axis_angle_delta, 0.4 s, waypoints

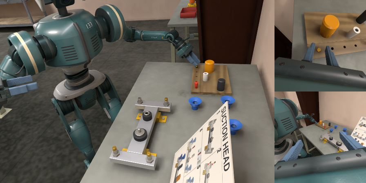R 303 -274 1187, 11 98 -18, 98 -7 20, 110. L 323 566 898, 69 20 -70, 29 -96 1, 31. Base. Camera 984 -350 1500, -67 48 -57, 64 75 -13

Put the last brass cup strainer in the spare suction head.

right position: 0.0 0.0 0.0
left position: 0.1 0.1 -1.3
base: 0.0 0.0 0.0
